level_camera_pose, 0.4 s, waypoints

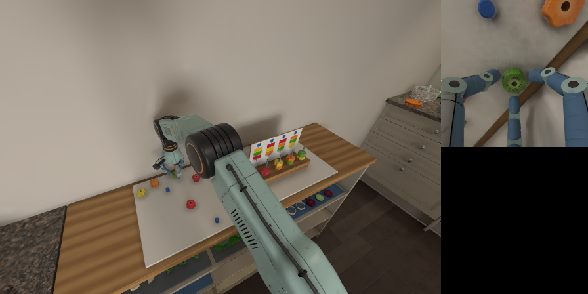R -207 628 584, -2 100 2, -51 -3 86, 43, tips 0 -30 147, 26 15 146, -26 15 147. Base. Head -27 39. Camera 662, 0 63 77, 100 0 0
R448657396498600502449497586043t500500500i500500500m500500500 B500500500 E500500

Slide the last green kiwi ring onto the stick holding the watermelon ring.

R448659396498600502449497586044
